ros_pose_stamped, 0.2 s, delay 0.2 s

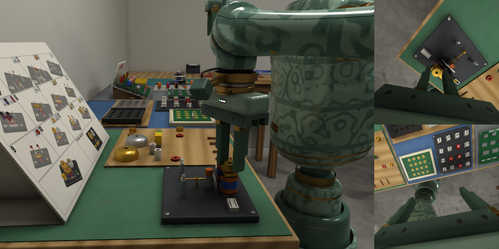R 332 -245 302, 0 0 -100, 0 -100 0, 110. L 385 425 70, 0 0 -100, 52 -85 0, 29. Base. Camera 488 893 266, -6 -96 -27, -100 6 1
right_pose: {position: {x: 0.3316, y: -0.2447, z: 0.3022}, orientation: {x: -1.000, y: 0.000, z: 0.000, w: 0.000}}
right_gripper: {position: 0.1100}
left_pose: {position: {x: 0.3846, y: 0.4253, z: 0.0702}, orientation: {x: -0.963, y: -0.270, z: 0.001, w: 0.001}}
left_gripper: {position: 0.0286}
base: {forward: 0.0000, left: 0.0000, turn_left: 0.000}

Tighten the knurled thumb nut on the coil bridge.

right_pose: {position: {x: 0.3316, y: -0.2450, z: 0.3024}, orientation: {x: -1.000, y: 0.000, z: 0.000, w: 0.000}}
left_pose: {position: {x: 0.3850, y: 0.4255, z: 0.0703}, orientation: {x: -0.751, y: -0.661, z: 0.000, w: 0.000}}
base: {forward: -0.0001, left: 0.0002, turn_left: 0.000}
